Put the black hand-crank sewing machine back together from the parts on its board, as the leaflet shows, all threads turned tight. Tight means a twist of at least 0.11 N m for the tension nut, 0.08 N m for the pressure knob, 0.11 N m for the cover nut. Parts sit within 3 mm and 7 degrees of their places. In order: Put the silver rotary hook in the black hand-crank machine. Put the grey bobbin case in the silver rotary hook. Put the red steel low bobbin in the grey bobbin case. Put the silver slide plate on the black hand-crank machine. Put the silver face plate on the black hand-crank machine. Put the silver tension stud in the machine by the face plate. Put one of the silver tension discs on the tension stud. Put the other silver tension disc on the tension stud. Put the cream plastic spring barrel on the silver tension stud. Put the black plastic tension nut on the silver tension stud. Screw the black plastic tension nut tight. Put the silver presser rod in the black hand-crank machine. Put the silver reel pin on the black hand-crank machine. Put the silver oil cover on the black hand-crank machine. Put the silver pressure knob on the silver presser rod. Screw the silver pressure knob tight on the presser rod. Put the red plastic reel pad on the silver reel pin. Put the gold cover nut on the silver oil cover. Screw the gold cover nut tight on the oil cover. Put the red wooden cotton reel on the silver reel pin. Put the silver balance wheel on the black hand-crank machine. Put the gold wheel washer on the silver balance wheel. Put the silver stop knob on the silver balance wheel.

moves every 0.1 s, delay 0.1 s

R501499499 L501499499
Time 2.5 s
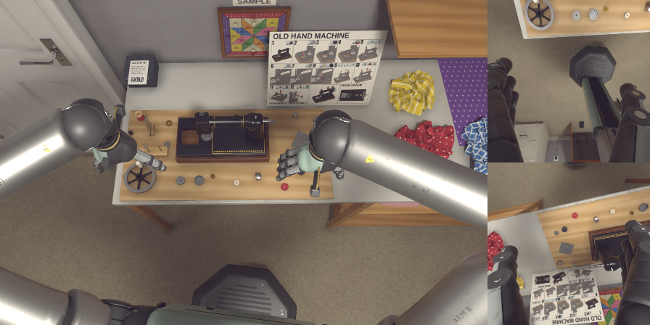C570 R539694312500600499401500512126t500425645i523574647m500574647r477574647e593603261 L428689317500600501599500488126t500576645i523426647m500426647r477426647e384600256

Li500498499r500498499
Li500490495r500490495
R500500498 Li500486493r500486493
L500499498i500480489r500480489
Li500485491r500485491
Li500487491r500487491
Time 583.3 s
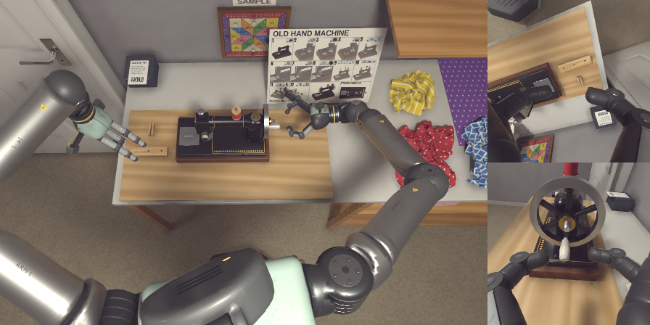C570 R535756379403526498493484598044t500468629i523602629m500530631r477602629e611697304 L403707342500600500408500540038t500529629i523398629m500473631r477397629e380626271

R515506499511495480500
R516508501511493480500
R516509502511492480500
R516510504511491480500
R516511504511490481500
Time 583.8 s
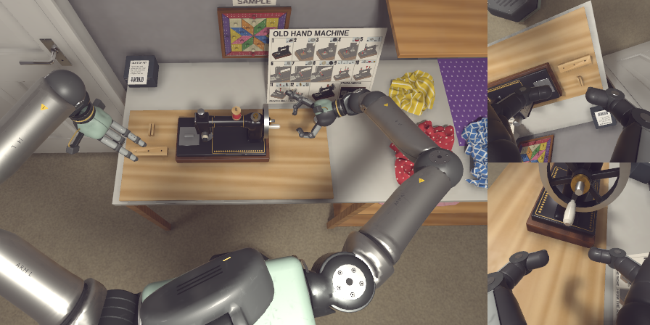C570 R544761380420560497474470592044t500468629i523602629m500530631r477602629e611681308 L403707342500600500408500540038t500529629i523398629m500473631r477397629e380626271

R516512505511489481500e485488514
R517512506511488481500e484492514
R516512507511488481500e484494514
R517512509510487480500e480496516
R517514511509487480500e479500518
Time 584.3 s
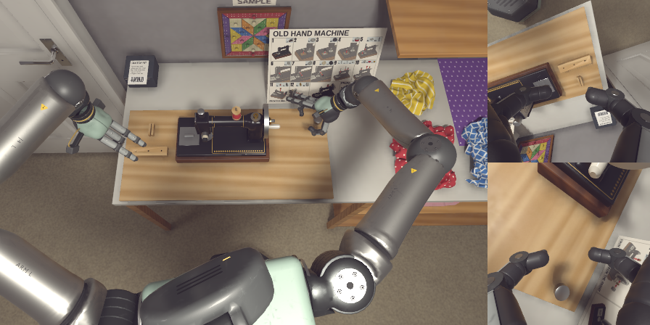C570 R554769384445584497444466576044t500468629i523602629m500530631r477602629e604674313 L403706342500600500408500540038t500529629i523398629m500473631r477397629e380626271

R517514514508487481500e474504518
R518513516507487481500e471503519
R519514518506486480500e464508520
R519514521504486480500e457512524
R517515520503487481500e455516522
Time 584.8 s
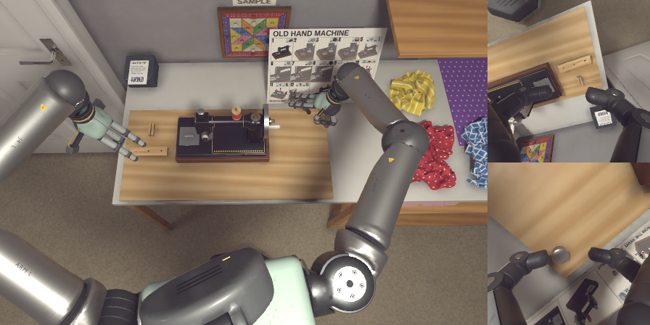C570 R565777393479598499418483554044t500468629i523602629m500530631r477602629e592675323 L403707342500600500408500540038t500529629i523398629m500473631r477397629e380626271

R511515515502490484500e460519518
R506517508501493488500e467520512
R502518502501496493500e478519508
R501517499e487516503
R501510498
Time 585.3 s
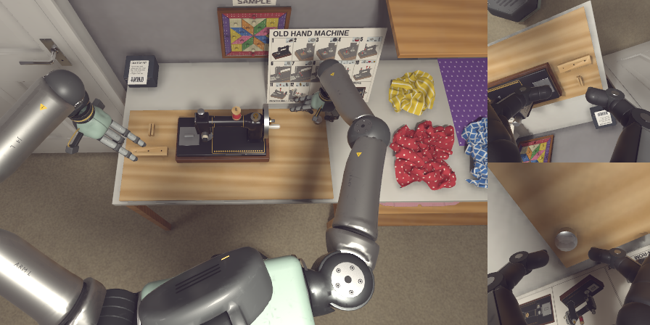C570 R570786399501600499409501541044t500468629i523602629m500530631r477602629e575683330 L402707342500600500408500540038t500529629i523398629m500473631r477397629e380626271

R500503498
hold
hold
R500504499
R501510500
R501513500
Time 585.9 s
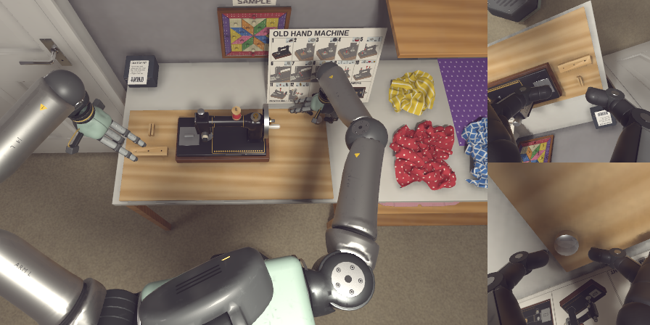C570 R570789399501600500409501542044t500468629i523602629m500530631r477602629e574686330 L402707342500600500408500540038t500529629i523398629m500473631r477397629e380626271

R501512499
R500512498
R500510498
R500506498
hold
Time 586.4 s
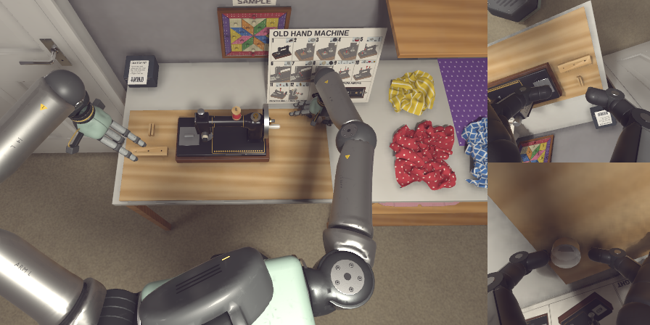C570 R571796400501600499409501542044t500468629i523602629m500530631r477602629e569692331 L402707342500600500408500540038t500529629i523398629m500473631r477397629e380626271

hold
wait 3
R500499497
hold
hold
Rt500503500m500498500
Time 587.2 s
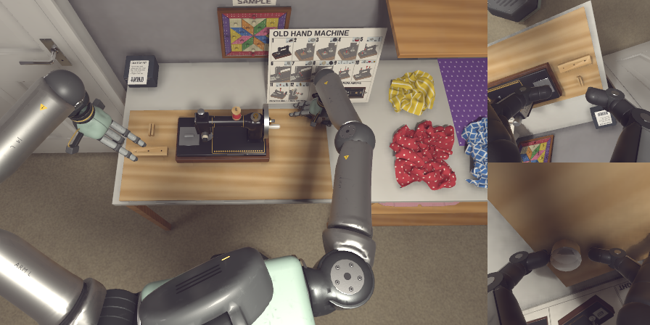C570 R571797400501600500409501542044t500468629i523602629m500530631r477602629e569692331 L402707342500600500408500540038t500529629i523398629m500473631r477397629e380626271

R501498497t500507500m500495500
hold
Rm500495500
Rt500503500m500495500
Rt500497500m500495500
Rm500495500
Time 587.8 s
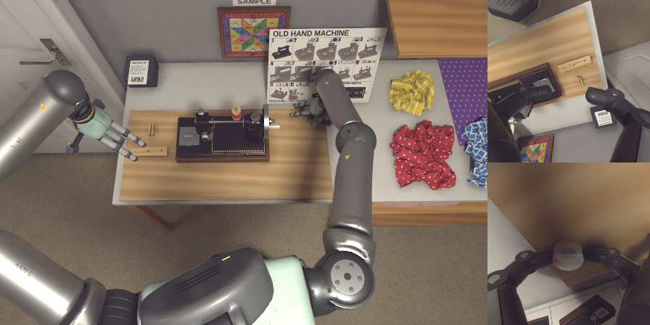C570 R571797400501600500409501542032t500474629i523602629m500524631r477602629e570692331 L402707342500600500408500540038t500529629i523398629m500473631r477397629e380626271

Rt500501498m500496498
Rt500508497i500497502m500489495r500497502
Rt500513494i500494505m500483490r500494505
Rt500512495i500494505m500483490r500494505
Rt500513495i500494505m500481490r500494505
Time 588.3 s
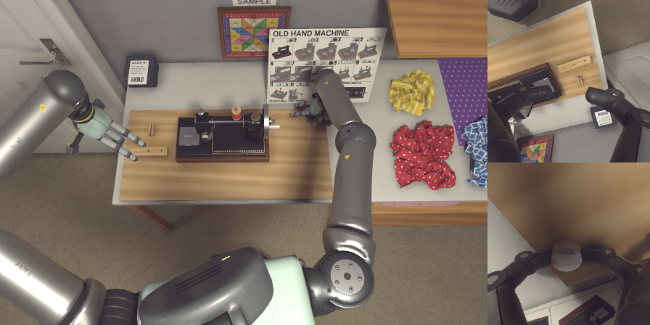C570 R571797400501600500409501541028t500474628i523600631m500520630r477599632e570692331 L402707342500600500408500540038t500529629i523398629m500473631r477397629e380626271

Ri500494505r500494505
Rt500513495i500494505r500494505
Ri500494505r500493505
R501500497i500492506
hold
hold
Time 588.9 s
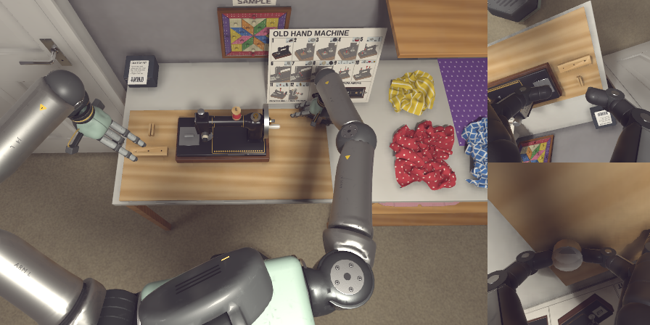C570 R571797400500600500409500541027t500475629i523595635m500520630r477594637e570692331 L402707342500600500408500540038t500529629i523398629m500473631r477397629e380626271

Rm500480489r500494504
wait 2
R502494496
R502487496
R501479497i500496503r500494504
R499475498499500500500
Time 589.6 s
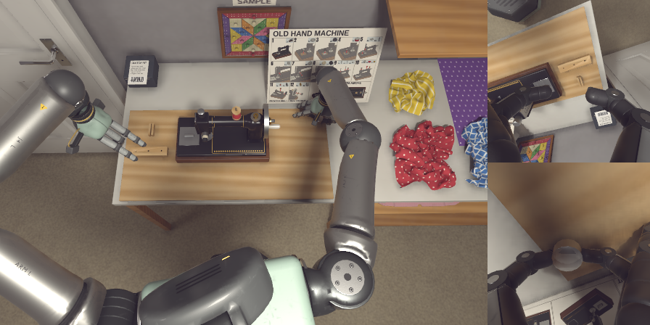C570 R572793400500600500409500542027t500475629i523590639m500520630r477588640e572690330 L403707342500600500408500540038t500529629i523398629m500473631r477397629e380626271

R497479497499504506500
R496485495498508512500
R493486491496512516500
R487483487495513518500
R482480484494513519500
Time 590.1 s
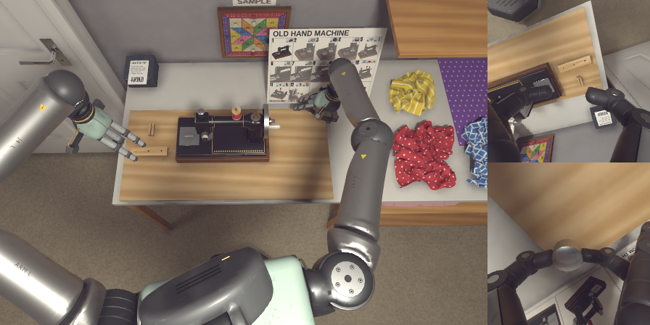C570 R568784398482598497417486554027t500475629i523589640m500520630r477586642e577686329 L402707342500600500408500540038t500529629i523398629m500473631r477397629e380626271

R479478482492513519500
R476477482491513519500
R474477483491513519500
R476478484491512520500
R478480484491511520500e518507489
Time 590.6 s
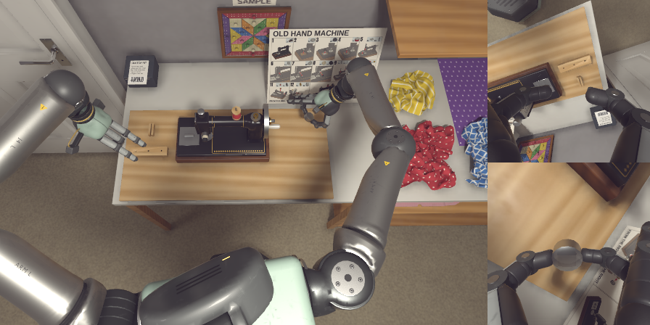C570 R555772390448585492441470575027t500475629i523589640m500520630r477586642e590685324 L402707342500600500408500540038t500529629i523398629m500473631r477397629e380626271

R480481485491511520500
R481482486490511519500
R483484488489511519500
R484486489489510520500
R487488489489509520500
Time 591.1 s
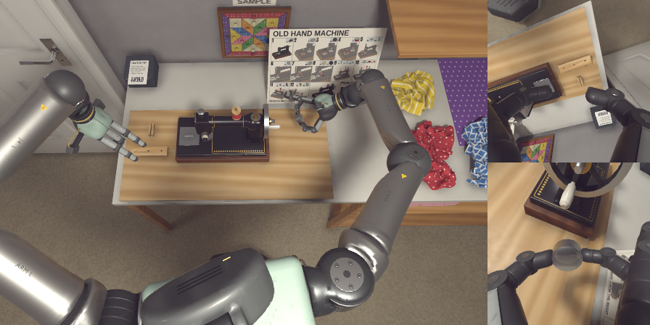C570 R545762384420560493469469590027t500475629i523589640m500520630r477586642e600691316 L403707342500600500408500540038t500529629i523398629m500473631r477397629e380626271

R489489489489509519500
R490490489488508520500
R492492490488507520500
R492493491487506520500
R492494492487505519500
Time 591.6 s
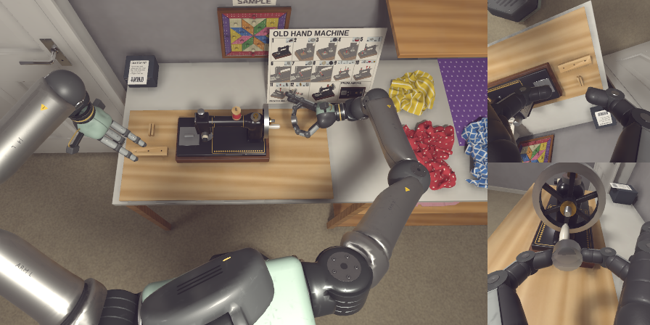C570 R539757379404526497492484598027t500475629i523589640m500520630r477586642e605704309 L403707342500600500408500540038t500529629i523398629m500473631r477397629e380626271

R492496494488504518500
R492498495490502516500
R489499496493501510500
R486498497497500505500
R490498497499500502500
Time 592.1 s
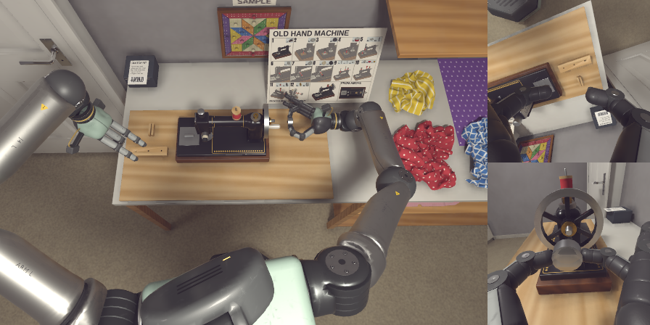C570 R535755378400499500500501600027t500475629i523589640m500520630r477586642e600714308 L403707342500600500408500540038t500529629i523398629m500473631r477397629e380626271

hold
hold
hold
R498499499
R496498499
R494498499
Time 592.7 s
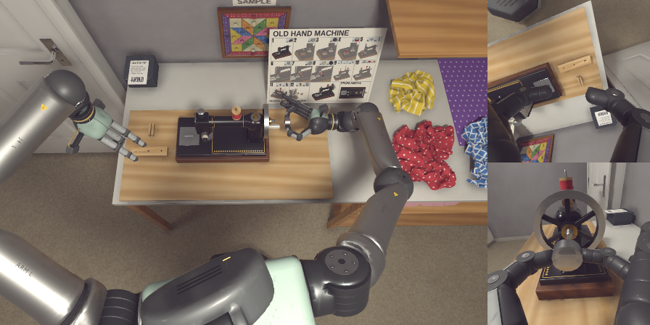C570 R533755378400498499499501600027t500475629i523589640m500520630r477586642e599715308 L403707342500600500408500540038t500529629i523398629m500473631r477397629e380626271

R494498498
R493498498
R493498499
R493498499
R494497499500500499500
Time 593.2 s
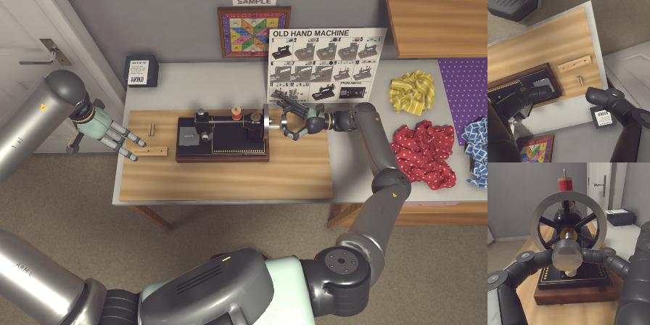C570 R530755378400498499499501600027t500475629i523589640m500520630r477586642e599717307 L403707342500600500408500540038t500529629i523398629m500473631r477397629e380626271

R493498499
R493498499
R494498499
R494498498
R494498498
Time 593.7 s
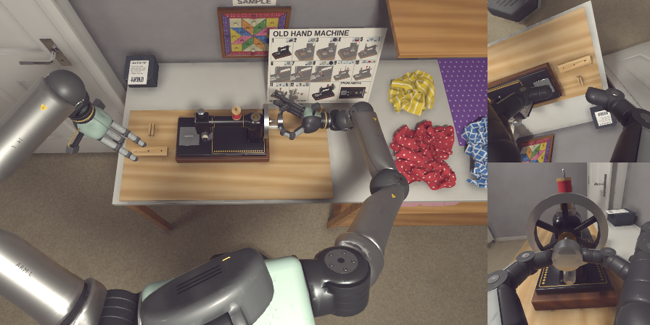C570 R527755378400499499499502600027t500475629i523589640m500520630r477586642e598718307 L403707342500600500408500540038t500529629i523398629m500473631r477397629e380626271

R495498498
R496499498
R496499498
R496498499
R497498498
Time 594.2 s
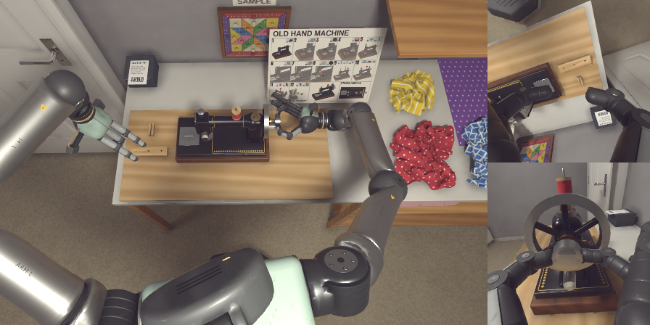C570 R524755378400499499499502600027t500475629i523589640m500520630r477586642e597719307 L403707342500600500408500540038t500529629i523398629m500473631r477397629e380626271

R497498498
R496499498
R495499498
R494499498
R494499498
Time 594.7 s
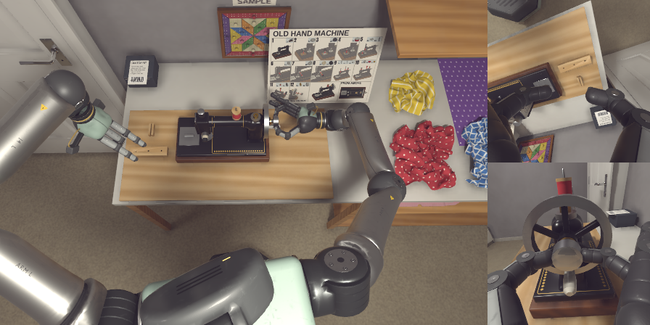C570 R523755378400499499499502600027t500475629i523589640m500520630r477586642e597720307 L403707342500600500408500540038t500529629i523398629m500473631r477397629e380626271

R495499498
R497499498
R497499498
R497499498
R497499498
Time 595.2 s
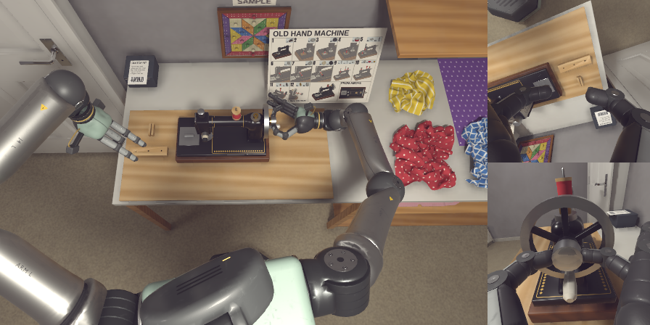C570 R521755378400499499499501600027t500475629i523589640m500520630r477586642e596721306 L403707342500600500408500540038t500529629i523398629m500473631r477397629e380626271

R496499498t500513493m500481490
hold
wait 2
R499498498
hold
hold
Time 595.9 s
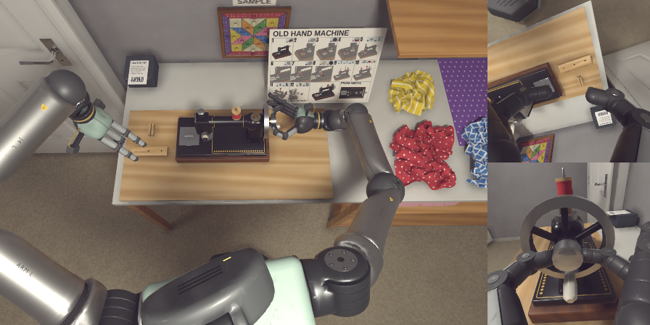C570 R521755378400499500500502600027t500475628i523589640m500520630r477586642e596722306 L403707342500600500408500540038t500529629i523398629m500473631r477397629e380626271

hold
R499498498
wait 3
Rt500509496m500486494
Rt500503499m500495499
Rt500499500m500500501
Rm500501500
Rt500499500
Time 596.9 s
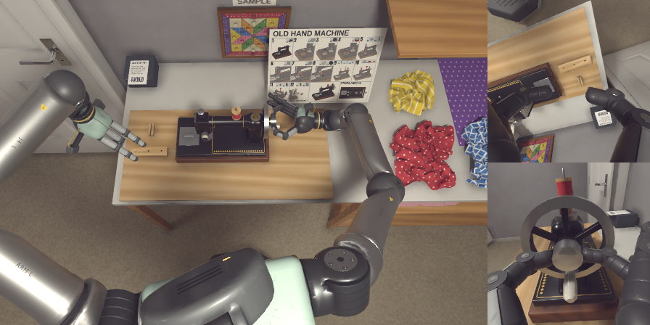C570 R521754378400499499499502600029t500474629i523589640m500521631r477586642e596722306 L403707342500600500408500540038t500529629i523398629m500473631r477397629e380626271

Rt500499500m500501499
Rt500496500m500503499
Rt500493501i500505496m500507499r500506496
Rt500495500i500506496m500506500r500509494
Rt500498500i500511492r500509494
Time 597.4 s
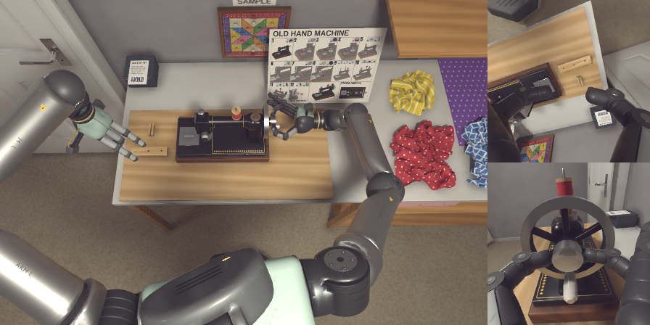C570 R521754378400499499499501600040t500469629i523590639m500527630r477590639e596722306 L402707342500600500408500540038t500529629i523398629m500473631r477397629e380626271

Rt500501500m500501501r500508494
Rr500505496
R501499498i500507494r500504496
R508499499i500504497r500504497
R515499499i500504496
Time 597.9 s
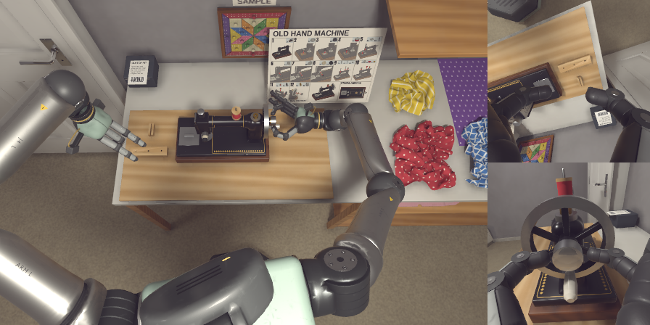C570 R521754378400499499499502600041t500470629i523600632m500528631r477596635e596722306 L402707342500600500408500540038t500529629i523398629m500473631r477397629e380626271

R519499499r500503497
R519499499r500504497
R518499499r500504496
R515498498r500507494
R507498498r500504496
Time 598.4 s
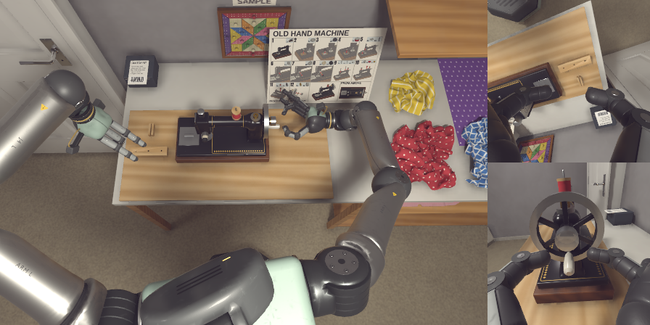C570 R532755379400499500500502600041t500470629i523602629m500528631r477598633e598716308 L403707342500600500408500540038t500529629i523398629m500473631r477397629e380626271

Rr500504496
hold
hold
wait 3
R498499498
hold
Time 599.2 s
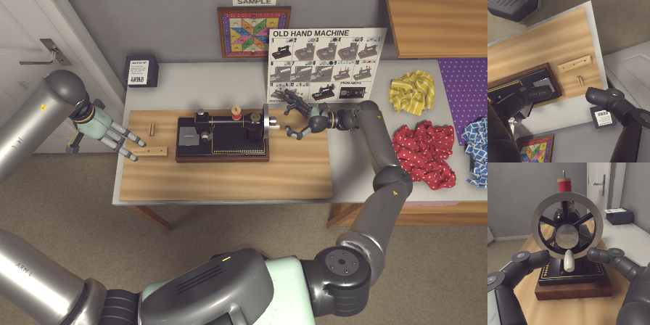C570 R533755379400499499499502600041t500470629i523602629m500528631r477602629e599715309 L403707342500600500408500540038t500529629i523398629m500473631r477397629e380626271

hold
R498498498501501500500t500501500m500499500
R496495495505502497500t500504500m500496500
R494492490509503493500t500505500m500495500
R492485486514503489500t500505500m500495500
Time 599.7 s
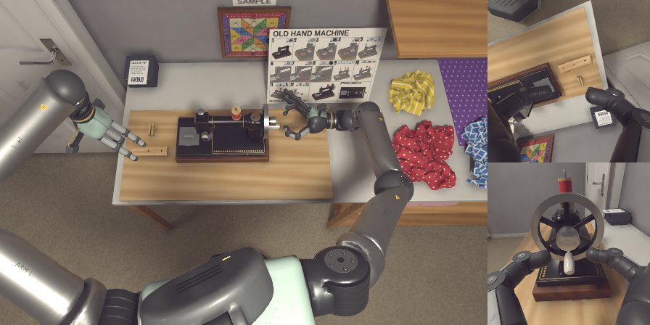C570 R531754378400502501501497600037t500472629i523602629m500526631r477602629e600717306 L402707342500600500408500540038t500529629i523398629m500473631r477397629e380626271

R488479484518503486500m500495500
R483473483520502483500t500503500m500495500
R478471483520500481500m500495500
R473470483519498481500t500503500m500495500
R469471483518496481500t500504500m500495500
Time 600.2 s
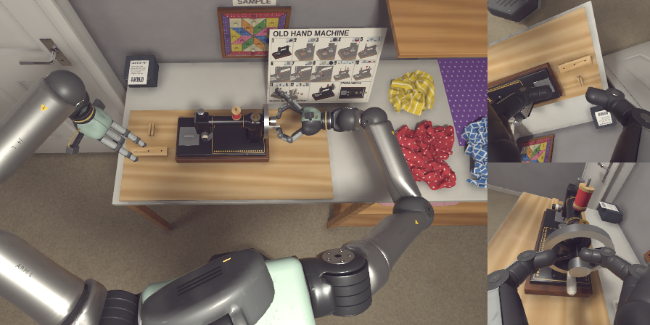C570 R523742370405530509497464593025t500476629i523602629m500519631r477602629e612720290 L403706342500600500408500540038t500529629i523398629m500473631r477397629e380626271

R467474484518494480500m500495500
R466477485517493480500t500504500m500495500
R463482485516492480500t500504500m500495500
R461487485516491480500t500504499m500495499e477482537
R460493486516490480500t500505499m500495499e473475540
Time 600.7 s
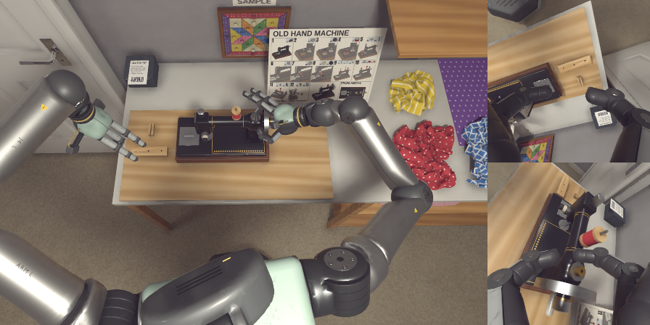C570 R504731362421559513469442576013t500481630i523602629m500512631r477602629e609713299 L403707342500600500408500540038t500529629i523398629m500473631r477397629e380626271

R459498487517490479500t500505499m500495500e468472541
R458504487517489479500m500495500e464468540
R459510487516488480500t500504500m500496500e458466538
R461516489515489480500t500504500m500497500e455465534
R462523489516489480500t500505500e449463531
